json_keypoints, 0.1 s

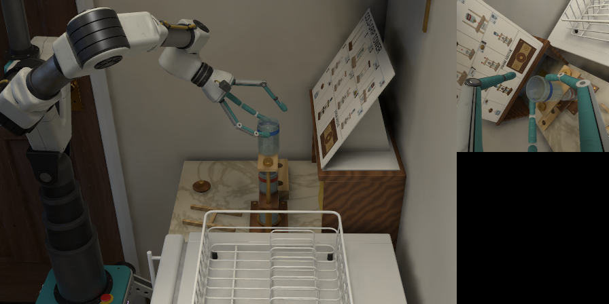R 638 -61 345, 79 -2 -62, -62 -2 -79, 70, tips 0 -50 200, 33 19 200, -32 17 200. Base. Camera 648 -1399 1134, -8 83 -55, 100 6 -4
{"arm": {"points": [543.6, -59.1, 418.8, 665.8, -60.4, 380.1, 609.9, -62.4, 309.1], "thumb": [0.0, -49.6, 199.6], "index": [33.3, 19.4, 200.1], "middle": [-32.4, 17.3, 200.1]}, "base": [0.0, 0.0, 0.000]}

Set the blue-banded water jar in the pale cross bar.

{"arm": {"points": [543.9, -59.4, 418.7, 661.4, -60.9, 373.9, 614.7, -62.5, 314.8], "thumb": [0.0, -49.8, 199.7], "index": [31.7, 21.5, 199.5], "middle": [-31.3, 19.7, 199.5]}, "base": [-0.1, -0.1, 0.000]}
